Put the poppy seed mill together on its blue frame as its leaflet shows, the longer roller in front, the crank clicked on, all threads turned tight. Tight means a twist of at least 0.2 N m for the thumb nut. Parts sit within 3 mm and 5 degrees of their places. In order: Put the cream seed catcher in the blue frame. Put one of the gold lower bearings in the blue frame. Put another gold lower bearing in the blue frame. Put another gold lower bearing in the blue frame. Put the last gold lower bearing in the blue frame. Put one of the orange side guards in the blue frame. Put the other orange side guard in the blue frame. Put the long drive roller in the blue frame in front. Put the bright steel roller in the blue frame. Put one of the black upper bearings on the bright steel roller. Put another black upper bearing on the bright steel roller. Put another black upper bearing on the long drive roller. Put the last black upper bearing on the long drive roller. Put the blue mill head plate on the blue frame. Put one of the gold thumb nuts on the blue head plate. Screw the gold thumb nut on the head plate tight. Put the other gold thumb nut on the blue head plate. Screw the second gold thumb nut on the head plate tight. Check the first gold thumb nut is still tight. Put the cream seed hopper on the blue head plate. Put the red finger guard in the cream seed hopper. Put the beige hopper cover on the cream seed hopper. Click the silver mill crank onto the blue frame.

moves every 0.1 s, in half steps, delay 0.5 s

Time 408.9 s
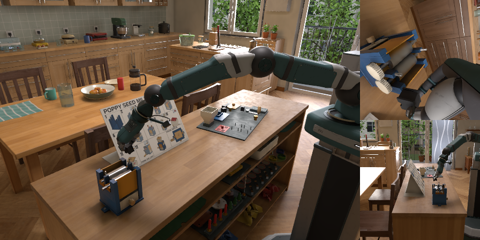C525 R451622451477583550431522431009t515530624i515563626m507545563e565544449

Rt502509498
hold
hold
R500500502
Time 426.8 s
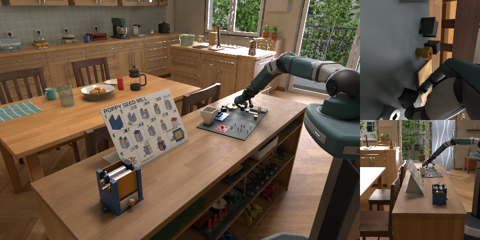C525 R610661653544573553416513552011t515528625i515565626m507543574e627563544

R500472500i502489497m500500497
R500444500m500500497
R500416500m500500497
R500394500
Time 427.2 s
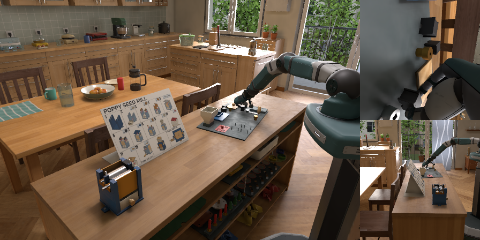C525 R610661653544573553416513552010t515529624i515562626m507544573e627563544

R498378498m500500497
R493374493500498498500
R471382472500494498500m500500497
R448402449498490500500
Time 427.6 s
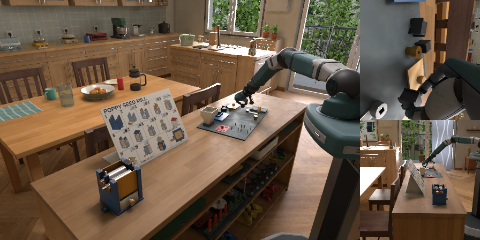C525 R610653653544573553416513552009t515529624i516563626m507544569e628557544

R428432430498488500500m500501498
R414460418498484500500
R406482413498482500500
R404496413500480500500
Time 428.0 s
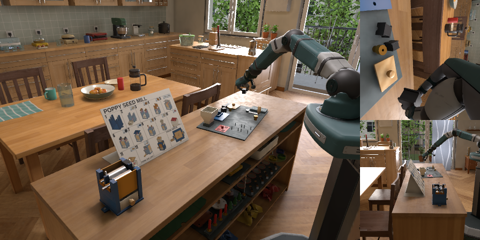C525 R608626652543572554415513551009t515529624i516563626m507544566e628537540

R408502415500482500500
R415502422498482500500
R435500439498486500500
R455500458500490500500
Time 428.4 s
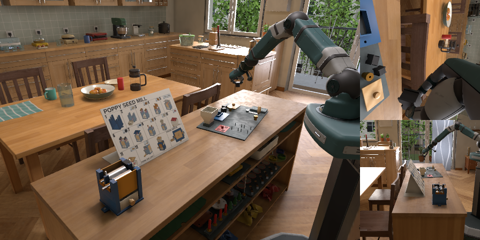C525 R592613636537572558410514541009t515529624i516563626m507545564e623519530

R475500479
hold
hold
hold
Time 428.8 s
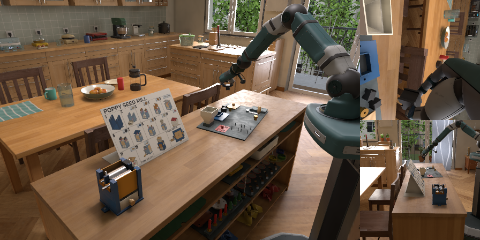C525 R573613619529572563405514528009t515529624i516563626m507545564e616512521

hold
hold
R498500498
hold
R498500500500500500500
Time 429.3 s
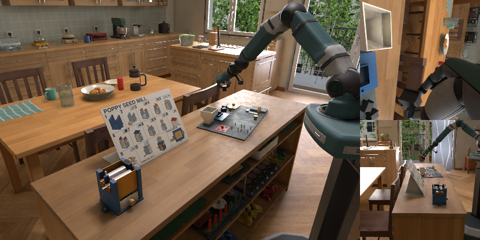C525 R569613615527572563404514525009t515529624i516563626m507545564e614510519

hold
R500500500
hold
B500500502
B500500509
B500500520
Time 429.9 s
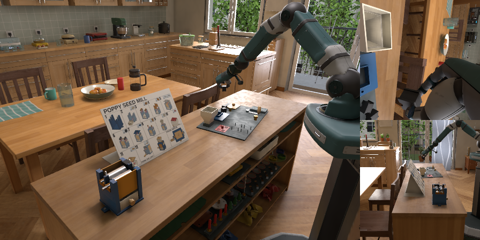C525 R568613615527572563404514525009t515529624i516563626m507545564e614510519

B500500531
R498498498 B500500540
B500500549
B500500557
R500500498 B500500564
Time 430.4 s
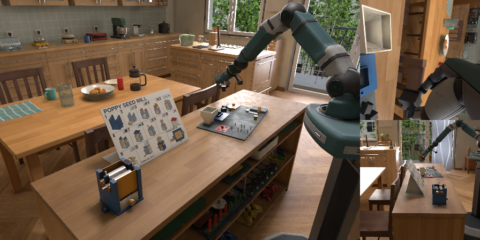C525 R567613614527572564404514524009t515529624i516563626m507545564e613510518

R498500498 B500500570
B500500574
R500500500500500500500 B500500577
R500500500t502511497m500500499 B500500579
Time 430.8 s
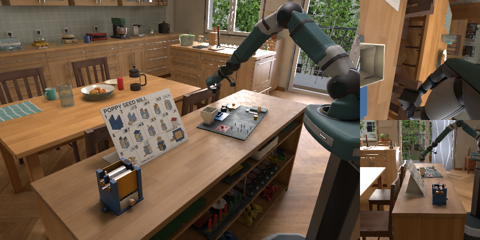C525 R549613602519572566402514513009t515529624i516563626m507545564e606510512

B500500579
B500500578
B500500575
B500500571
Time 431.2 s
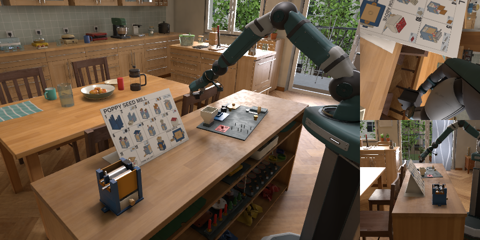C525 R521613575504573569401514492009t515529624i516563626m507545564e596510500

B500500565
B500500558
R500500500 B500500551
B500500542
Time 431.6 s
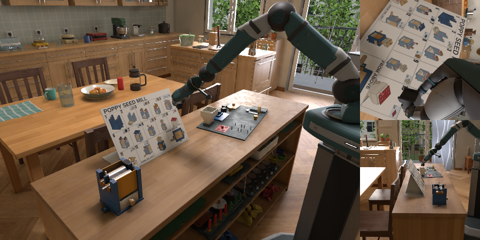C525 R498613538488573568406514468009t516530624i516563626m507545563e588510483

R500500502 B500500533
B500500523
B500500513
R502500502 B503500504
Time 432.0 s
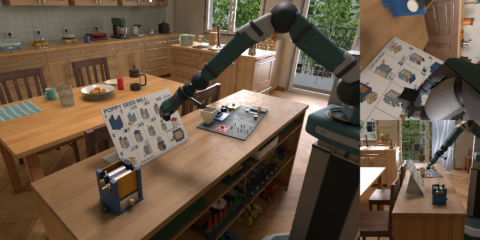C525 R485613504474572564414514450009t516530624i516563626m507545563e585510468

B513500501
R498500498 B527500503
B541500505
B551500506
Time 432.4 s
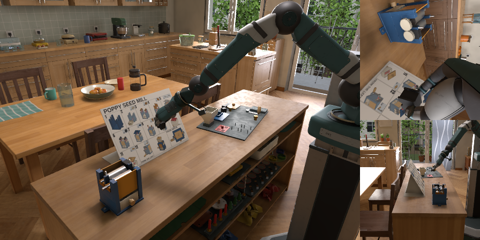C525 R481613485468572561420514442009t516530624i516563626m507545563e584510460

B557500507
B557500508
B553500507
Rt500510497 B544500506
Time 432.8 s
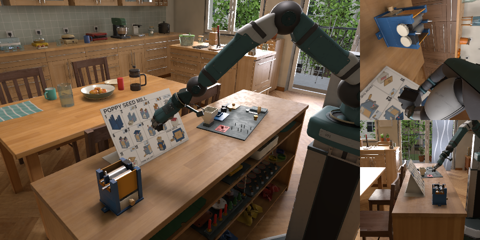C525 R477613480467572560421513441009t516530624i516563626m507545563e580510456

B532500505
B518500503
hold
hold
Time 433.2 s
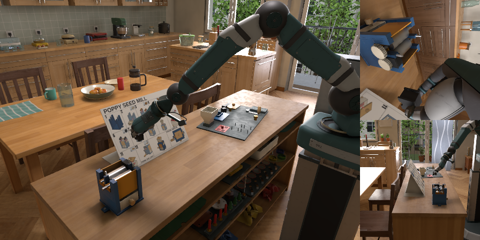C525 R459613459466572560422514439009t516530624i516563626m507545563e563510437

hold
hold
hold
hold
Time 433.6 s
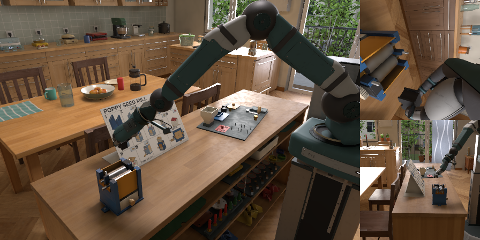C525 R448613446465572560423514438009t516530624i516563626m507545563e553510426

hold
hold
hold
R484500486497498494500
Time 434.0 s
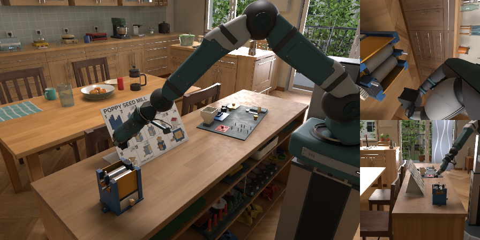C525 R449613446465572559423514438009t516530624i516563626m507545563e553510426

R464502469496498487500
R445504455492498483500
R437506445491498479500
R440516448493498479500
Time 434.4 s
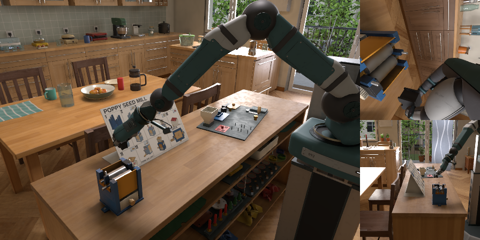C525 R449613446465572559423514438009t516530624i516563626m507545563e553510426

R451526455494498483500
R471534472
R491534489
R501520496
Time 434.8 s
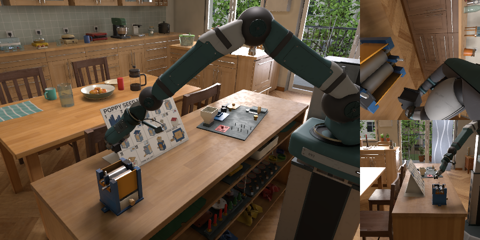C525 R442614440471577556425518436009t516530624i516563626m507545563e549515424

R502506498500500500500
hold
hold
R504500484500496500500
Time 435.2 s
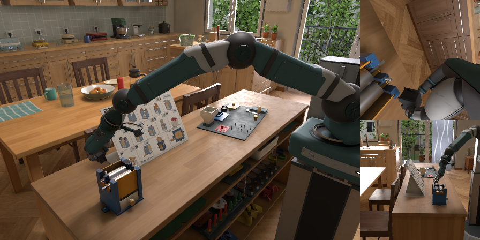C525 R432620431480583553428525435009t516530624i516563626m507545563e540530421

R508500471502494500500
R505500478
R501500492500498500500
hold
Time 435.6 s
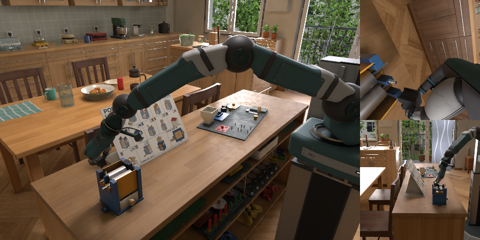C525 R432622431480583553428524435009t516530624i516563626m507545563e540531421

hold
R500516500
R500532500
R500526500
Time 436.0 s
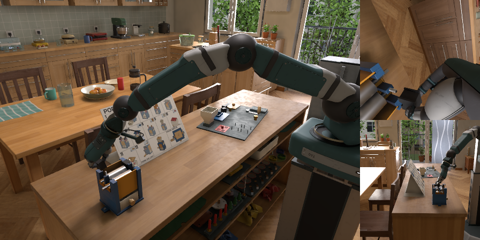C525 R433622427479582553430525433009t516530624i516563626m507545563e540530419

R500510500
R502504500t500510498i501488496
hold
R502504502
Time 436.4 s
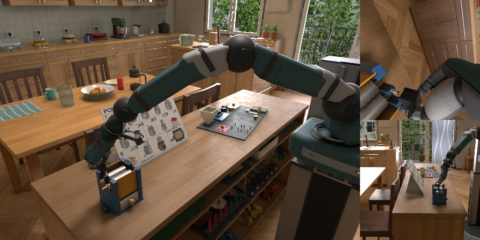C525 R433625427479582553430525433009t516530624i516563626m507545563e540531419

R503502504
R501500504
R497502504
R499506504501500508500
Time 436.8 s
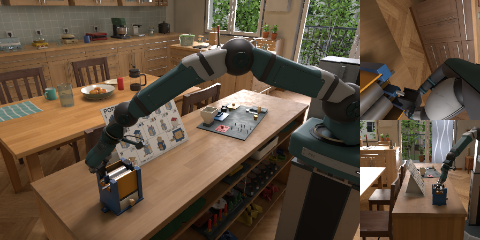C525 R433627427478582553430525433010t516529624i515562626m507545563e539533419

R504506503499500520500
R510506499501500526500
R510508497500500528500
R508508497501500524500
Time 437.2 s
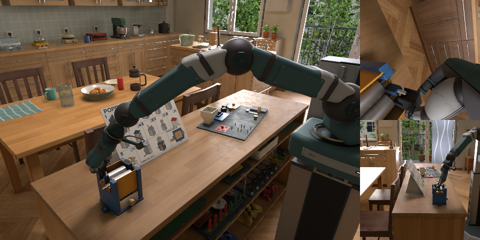C525 R433628428478582553430525433010t515529624i515562625m507545563e539533419

R506504499502500516500
R504502499501500508500
hold
hold
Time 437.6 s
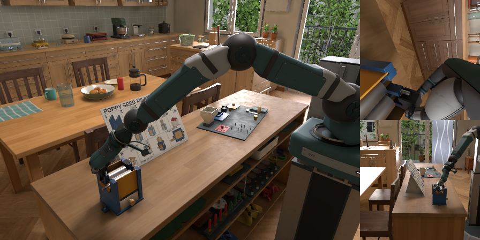C525 R434629428467578553427515433010t515529624i515562625m507545563e540530419

R502516500
R502530500
R500530500
R500518500
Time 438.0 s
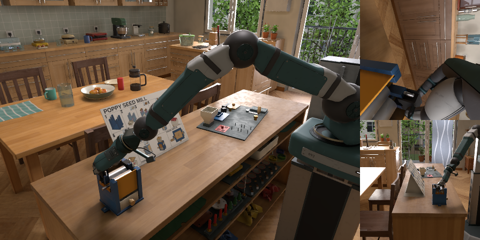C525 R434630427458574553426507433010t515529624i515562625m507545563e541528419

R500508500
hold
hold
R500504500500500500500t502508498i501491497
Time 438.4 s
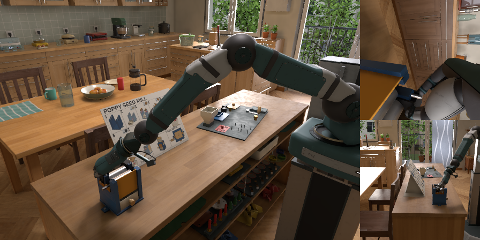C525 R435634427459574553426507433010t515529624i515562625m507545563e540530419

Rt501503499i501497499
Rt500499500i500501500
Rt500496500i500503500
Rt501494500i500504500
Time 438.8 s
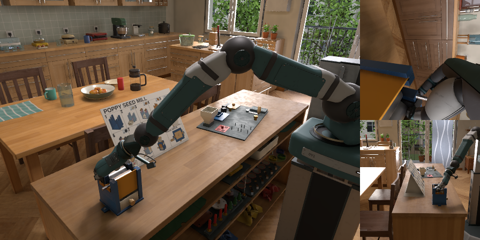C525 R435635427458574553426507433009t514529624i515562625m507545563e540532419

Rt502494500i500506500m500499505
Rt503494500i500504500m500499506
Rm499500506
R500496500t504497501m499500506
R502482500t504498501m500500502
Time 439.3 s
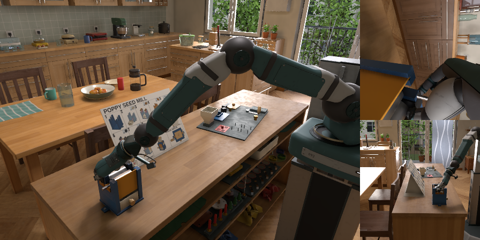C525 R435636428458574553426507433012t513528624i515565626m507545563e540532419

R500464500m500500502
R500446500t500502500m500500502
R500438500t499503500
R500446500m500500502
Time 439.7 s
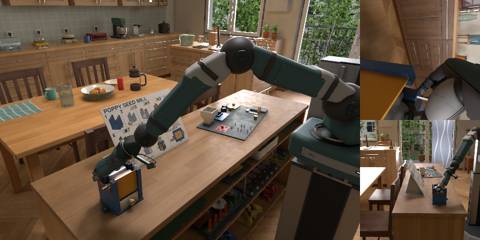C525 R434636428458574553426507433020t513522624i515570626m507544568e540532419

R500460500t499502500
R500478500m500500501
hold
hold
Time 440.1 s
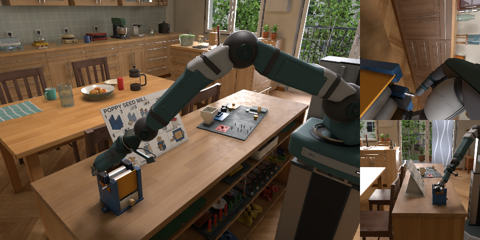C525 R435628427458574553426507433021t517521625i515570626m506544572e542527419

hold
R513500524494508499500t500498500i500502500
R529500552488518496500
R544498578483528494500
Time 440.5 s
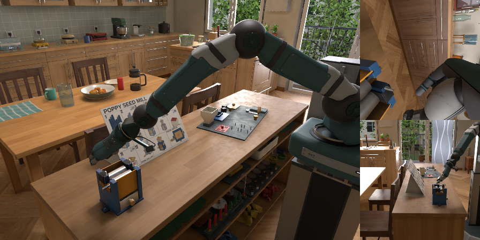C525 R435619427458574553426507433019t515523625i515570626m506543574e545521419

R556496598479534493500
R562498609476540495500
R564498615476542495500
R565496619476544495500
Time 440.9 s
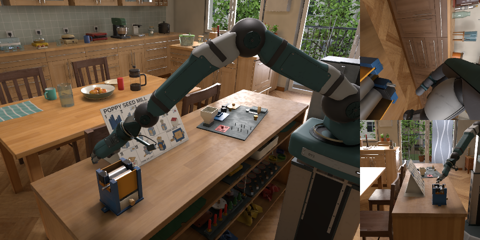C525 R437620431461575553423505436020t515523625i515571626m506543574e545521420

R567498622476546497500
R567498622476546497500
R567498622476548497500
R569498622476548499500
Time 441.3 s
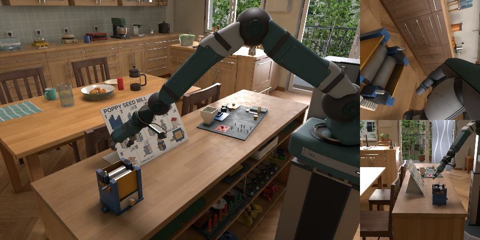C525 R450619452478585548409500459021t515522625i515572626m506543574e550515428

R569498622478548501500
R571498622478550501500
R571498622478550501500
R571500622479550503500
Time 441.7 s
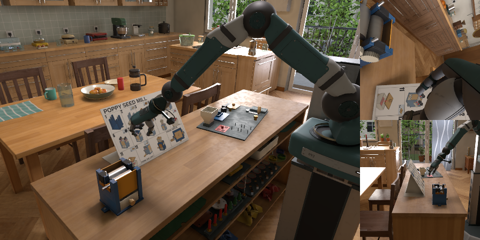C525 R465619477495593536400498493021t515522625i515572626m506543574e556510439

R573498622481550504500
R573498622481550504500
R573500622481550506500
R575500621481550506500
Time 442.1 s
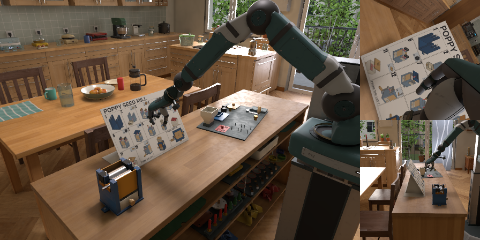C525 R480619502505598518405499531021t515522625i515572626m506543574e562509450

R575500619483550506500
R570500612485546506500
R563500601487540506500
R550500577491532505500
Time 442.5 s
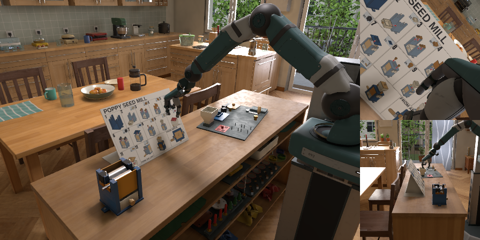C525 R495619527505600500424504564021t515522625i515572626m506543574e568512462

R535500553494522503500
R520500529498512502500
hold
hold
